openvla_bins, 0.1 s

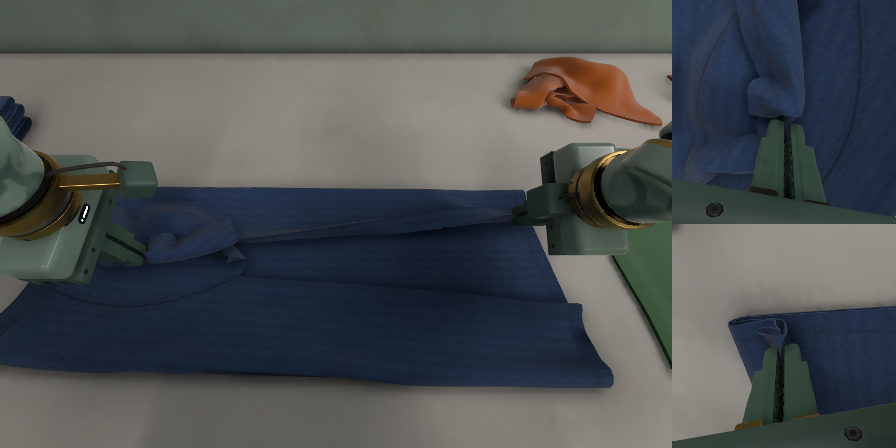R 255 -12 414, 0 12 99, 0 99 -12, 4. L -246 35 366, 0 41 91, 0 91 -41, 3. Base. Head 0 54. Camera 1165, 0 -58 -81

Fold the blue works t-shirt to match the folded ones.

128 128 129 128 128 128 5 128 128 128 129 128 128 3 128 128 128 128 128
